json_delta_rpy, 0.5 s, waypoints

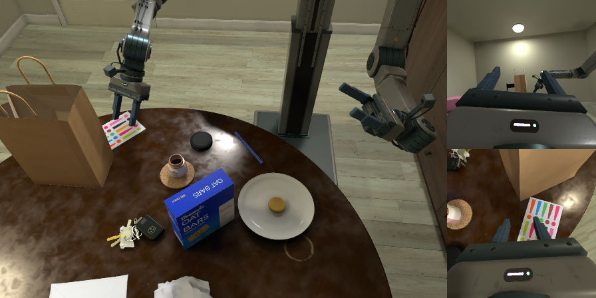R 553 -597 86, 53 -23 -82, -36 -93 3, 50. L 632 5 275, 0 -87 50, -98 -9 -16, 90. Camera 1231 -203 820, -62 -9 -78, -11 99 -3

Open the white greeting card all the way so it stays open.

{"right": {"position": {"x": -30.3, "y": -45.1, "z": -16.3}, "rotation": {"roll": -0.9, "pitch": -7.0, "yaw": -20.6}}, "left": {"position": {"x": -0.1, "y": -0.9, "z": 0.1}}}
